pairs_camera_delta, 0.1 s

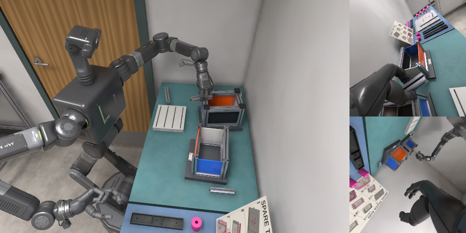R -212 316 788, 93 23 -27, 36 -65 67, 43, tips 15 17 124, 24 75 125, 6 76 125, -10 40 66, -22 39 59. L 143 -103 1220, 2 71 70, -26 -67 69, 19, tips 15 -29 124, 23 -63 125, 6 -63 126, -10 -43 56, -22 -42 51. Base. Camera 1904, -3 -71 -70

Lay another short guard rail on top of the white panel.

R: position x=+0 y=+0 z=+0 rotation rx=+0.1 ry=+0.0 rz=+0.0 grip=+1 thumb thumb_x=-1 thumb_y=+0 thumb_z=+0 ring ring_x=+0 ring_y=+0 ring_z=+0 little little_x=+0 little_y=+0 little_z=+0 | L: position x=+23 y=+44 z=-42 rotation rx=+0.4 ry=+7.1 rz=+6.8 grip=-15 thumb thumb_x=+2 thumb_y=-22 thumb_z=-7 index index_x=-1 index_y=+10 index_z=-3 middle middle_x=+0 middle_y=+11 middle_z=-4 ring ring_x=+0 ring_y=+1 ring_z=+0 little little_x=+1 little_y=+0 little_z=+1 | base forward=+0 left=+0 turn_left=+0.0
